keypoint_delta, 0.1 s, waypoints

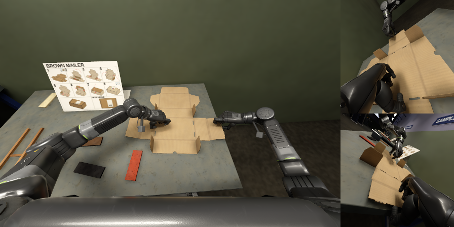R 290 594 345, -34 94 9, -90 -35 27, 25, tips 16 19 107, 16 76 107, 6 43 74, -10 40 66, -22 39 60. L -59 581 334, 2 100 1, -96 2 -28, 28, tips 17 -18 107, 16 -79 110, 6 -44 74, -10 -40 66, -22 -39 60. Base. Head 0 52. Camera 616, 0 80 59, 100 0 0

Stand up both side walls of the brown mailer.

R500509498500500501508504499t500499499i499500500m500500500r500500500l500500500 L386491507532503509524493503t500500499i501503498m500500500r500500500l501500500 B500500500 E499500
